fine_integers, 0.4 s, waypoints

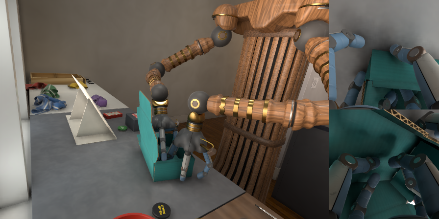R 626 37 899, 13 49 -86, 54 70 48, 122, tips 0 -24 179, 25 0 179, 2 118 175, -25 0 178. L 593 140 883, 5 0 -100, 75 66 4, 71, tips 0 30 186, 60 -1 175, 8 -61 175, -38 -5 180. Base. Camera 1061 599 1323, -57 -77 -29, -82 56 11
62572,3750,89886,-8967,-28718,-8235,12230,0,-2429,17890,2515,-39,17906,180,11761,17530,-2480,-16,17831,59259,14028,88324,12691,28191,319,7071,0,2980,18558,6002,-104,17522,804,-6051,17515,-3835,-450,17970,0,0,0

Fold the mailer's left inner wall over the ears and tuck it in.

62503,3622,89304,-9070,-28719,-7557,10519,0,-2401,17869,2544,-23,17839,-157,10071,18169,-2478,28,17990,59385,14613,88337,12618,28212,278,6847,0,2817,18525,6041,-103,17529,815,-6013,17507,-3233,170,17770,-4,9,2
